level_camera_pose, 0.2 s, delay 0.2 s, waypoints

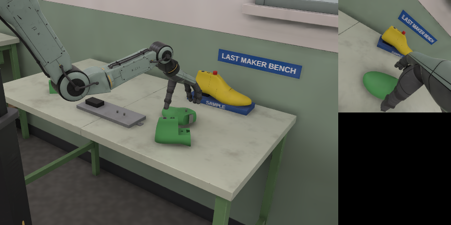R 70 569 1301, 0 100 0, 79 0 62, 115, tips 19 -13 147, 27 123 150, 5 126 150, -16 126 146. Base. Camera 650, 2 43 90, 100 -5 0
R518642575500600500579500562115t500500500i500500500m500500500r500500500 B500500500

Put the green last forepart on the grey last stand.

R518654575500600500579500561115i500503499
